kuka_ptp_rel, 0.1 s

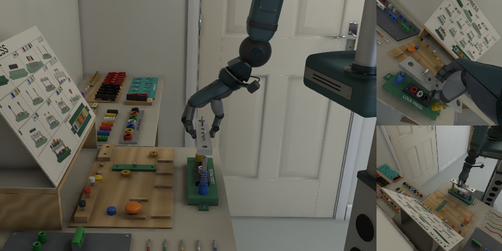R joints -73 38 133 -29 0, 179 431 140, 1 1 -100, 30 96 1, 28, tips 15 26 124, 24 68 125, 5 69 125. Torso joints 770. Base. Camera -768 759 558, 89 -27 -37, -28 -96 3

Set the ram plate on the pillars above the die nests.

PTP_REL {A1 -0.06, A2 0.15, A3 -0.01, A4 -0.15, A5 0.05}
GRIP(13.0)
SET_thumb({thumb_x -1.4, thumb_y -0.1, thumb_z 0.3})
